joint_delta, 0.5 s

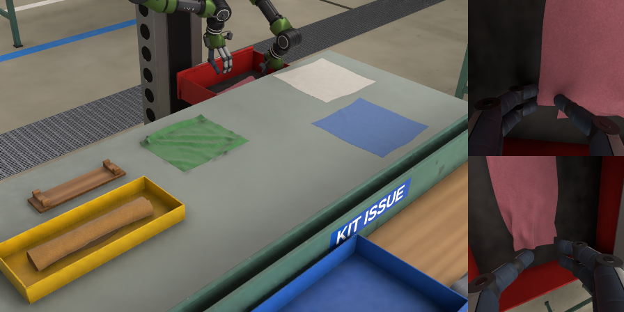R joints -75 -16 90 18 -80 72, 162 23 791, 37 -1 -93, 93 -1 37, 31, tips 0 -25 146, 12 23 146, -12 23 147. L joints 2 -7 59 0 -92 -1, 244 227 682, -1 0 -100, -100 -2 1, 20, tips 0 19 146, 12 -18 146, -12 -18 146. Torso joints 782. Base. Camera 1650 -1385 1724, -59 59 -54, 70 72 2

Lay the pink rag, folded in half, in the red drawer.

R500500500500500500501i500500500m500500500 L499504488501508501501t500500500i500500500m500500500 B500500500
